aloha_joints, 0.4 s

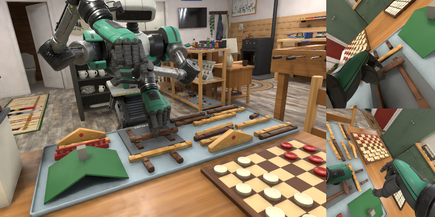R joints 102 33 -55 62 78 -82 -10, 697 -195 255, 0 0 -100, 82 57 0, 42, tips 15 8 125, 15 86 126, 6 44 74, -10 40 66, -22 39 59. L joints 77 -4 -63 69 19 -85 59, 624 -116 49, 2 1 -100, -100 0 -2, 6, tips 15 -32 124, 16 -61 126, 7 -45 63, -10 -43 55, -22 -42 51. Torso joints 153. Base. Camera 1216 -326 340, -88 36 -32, 40 91 -6
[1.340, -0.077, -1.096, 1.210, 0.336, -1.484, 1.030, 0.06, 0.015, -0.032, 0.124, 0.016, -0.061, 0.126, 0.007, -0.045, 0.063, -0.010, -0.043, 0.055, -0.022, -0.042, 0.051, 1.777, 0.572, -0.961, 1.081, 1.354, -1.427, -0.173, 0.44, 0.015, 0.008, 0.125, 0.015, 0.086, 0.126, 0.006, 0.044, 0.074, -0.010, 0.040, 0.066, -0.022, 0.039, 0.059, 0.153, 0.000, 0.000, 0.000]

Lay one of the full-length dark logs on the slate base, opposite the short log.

[1.350, -0.083, -1.111, 1.190, 0.346, -1.470, 1.044, 0.00, 0.016, -0.041, 0.122, 0.017, -0.053, 0.123, 0.007, -0.045, 0.062, -0.011, -0.044, 0.055, -0.022, -0.042, 0.050, 1.776, 0.573, -0.961, 1.083, 1.353, -1.425, -0.174, 0.44, 0.015, 0.008, 0.125, 0.014, 0.086, 0.126, 0.006, 0.044, 0.074, -0.010, 0.040, 0.065, -0.021, 0.039, 0.059, 0.153, 0.000, 0.000, 0.000]
